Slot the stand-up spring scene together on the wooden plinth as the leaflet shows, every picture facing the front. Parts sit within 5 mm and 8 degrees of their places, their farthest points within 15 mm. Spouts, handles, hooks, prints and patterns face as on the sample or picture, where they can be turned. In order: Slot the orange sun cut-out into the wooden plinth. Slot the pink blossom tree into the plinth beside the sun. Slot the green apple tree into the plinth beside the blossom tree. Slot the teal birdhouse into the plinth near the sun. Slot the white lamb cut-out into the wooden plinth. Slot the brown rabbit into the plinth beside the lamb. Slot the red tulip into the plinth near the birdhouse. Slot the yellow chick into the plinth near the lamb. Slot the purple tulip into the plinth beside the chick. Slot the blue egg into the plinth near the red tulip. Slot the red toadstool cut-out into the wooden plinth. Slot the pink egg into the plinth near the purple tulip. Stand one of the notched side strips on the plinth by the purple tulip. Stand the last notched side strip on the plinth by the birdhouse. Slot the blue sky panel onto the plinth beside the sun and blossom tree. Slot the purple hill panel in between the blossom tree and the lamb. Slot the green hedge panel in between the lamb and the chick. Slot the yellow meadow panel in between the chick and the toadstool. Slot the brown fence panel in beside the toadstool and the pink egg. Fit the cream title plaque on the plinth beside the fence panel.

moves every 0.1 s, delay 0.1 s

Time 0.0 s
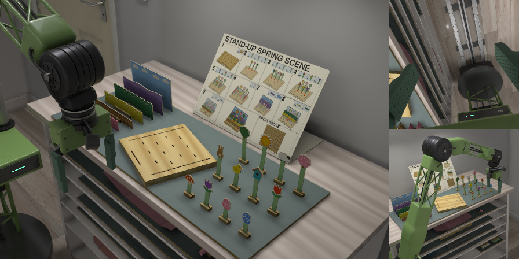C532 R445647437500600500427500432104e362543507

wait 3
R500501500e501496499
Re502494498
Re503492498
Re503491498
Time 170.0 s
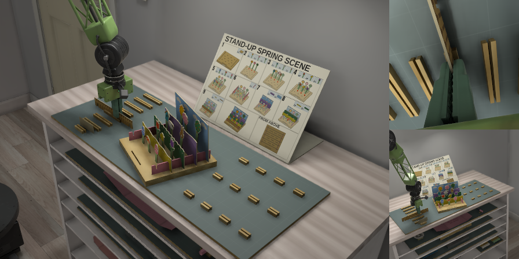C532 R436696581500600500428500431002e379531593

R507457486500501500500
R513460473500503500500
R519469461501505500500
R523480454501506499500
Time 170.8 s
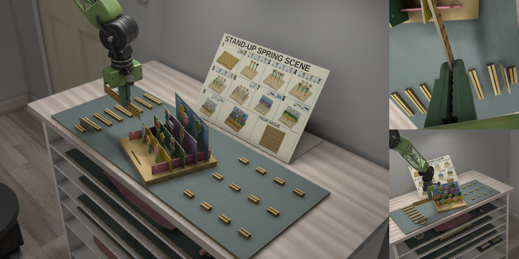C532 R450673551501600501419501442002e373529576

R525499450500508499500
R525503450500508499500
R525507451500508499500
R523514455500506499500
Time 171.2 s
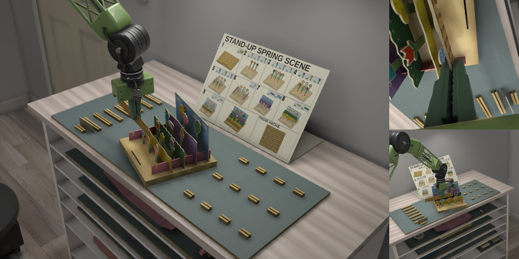C532 R460674529502600502412502452002e377540564

R520520461500503499500
R513522475
R506520489
R501511498
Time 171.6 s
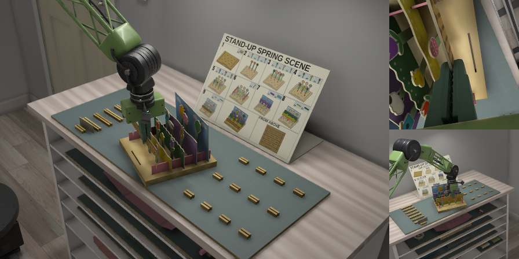C532 R467682515502600502410503456002e382551556

hold
hold
hold
R500504501
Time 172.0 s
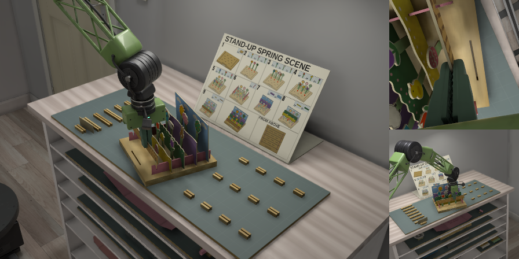C532 R467684515503600502410503456002e382552556

R500507501
R500508501
R500507500
R501507500
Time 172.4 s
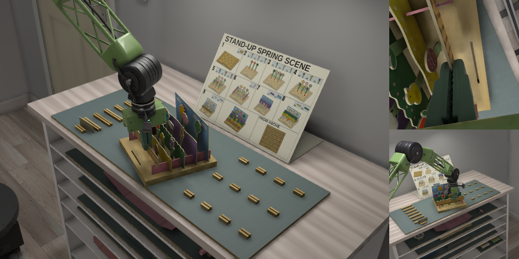C532 R467687515503600502410503456002e383553555

R501508500
R500509500
R500509500
R500509500
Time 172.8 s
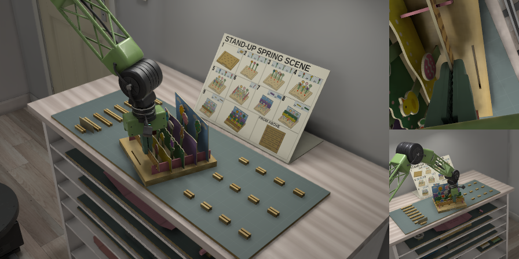C532 R467690515503600502410503456002e384555555

R500509500
R500507500
R501506500
hold
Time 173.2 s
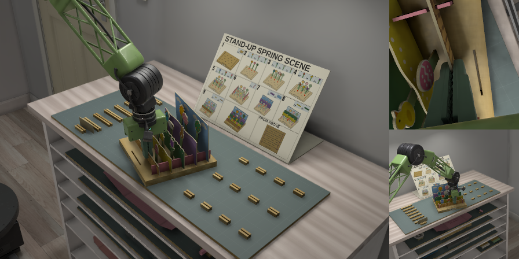C532 R467694515503600502410503456002e386557554

hold
R500501500
hold
hold
